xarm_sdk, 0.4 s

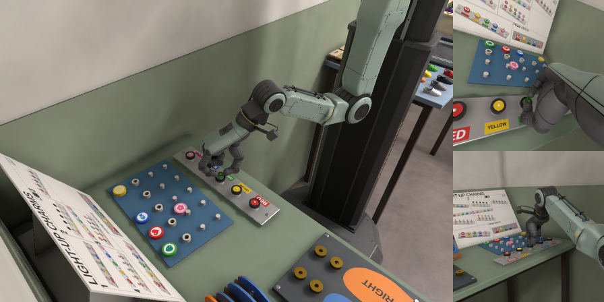R 520 -171 854, 12 6 -99, 76 -65 5, 5, tips 22 38 129, 24 72 130, 8 53 81, -13 50 72. Camera 1038 282 1535, -58 -48 -65, -65 76 1
arm.set_servo_cartesian([519.9, -170.8, 854.0, 176.9, -7.0, 50.1])
arm.set_gripper_position(37)
arm.move_thumb(22.2, 38.3, 128.5)
arm.move_index(24.0, 71.5, 130.4)
arm.move_middle(8.0, 53.3, 81.1)
arm.move_ring(-13.2, 49.5, 72.2)

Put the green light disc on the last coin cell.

arm.set_servo_cartesian([520.3, -171.8, 846.7, 176.8, -7.0, 50.1])
arm.set_gripper_position(29)
arm.move_middle(8.0, 53.3, 81.0)
arm.move_ring(-13.2, 49.6, 73.0)
